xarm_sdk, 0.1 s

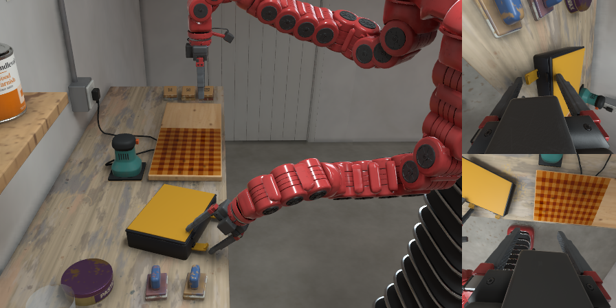R 664 -260 311, 0 0 -100, 0 -100 0, 80. L 658 103 46, 64 -24 -74, 69 -26 68, 72. Camera 611 982 793, -3 -87 -49, -100 3 1
right.set_servo_cartesian([663.9, -259.8, 310.9, -179.9, 0.0, 0.0])
right.set_gripper_position(850)
left.set_servo_cartesian([657.8, 102.7, 46.0, 137.3, 0.0, 69.6])
left.set_gripper_position(769)

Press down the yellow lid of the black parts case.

right.set_servo_cartesian([663.2, -260.1, 311.3, -179.9, 0.0, 0.0])
left.set_servo_cartesian([660.5, 100.9, 38.1, 137.4, -0.1, 69.6])
left.set_gripper_position(674)
